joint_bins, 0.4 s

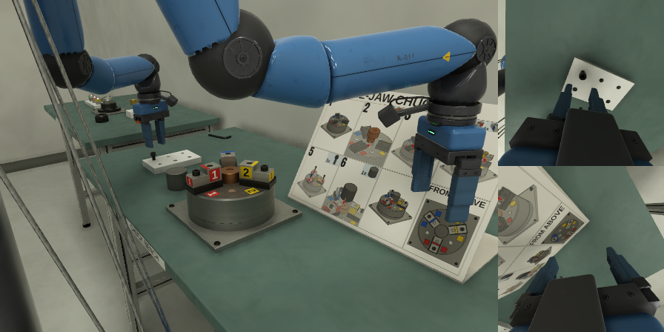R joints 15 17 79 0 -95 13, 524 -334 143, 0 0 -100, -47 -88 0, 94. L joints 46 -6 96 0 -90 62, 303 442 84, 0 -1 -100, 95 31 0, 34. Torso joints 845. Base. Camera 16 -622 398, 47 81 -35, 86 -51 -3

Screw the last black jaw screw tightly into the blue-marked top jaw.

128 128 128 128 128 128 255 137 133 121 129 130 130 93 128 128 128 128
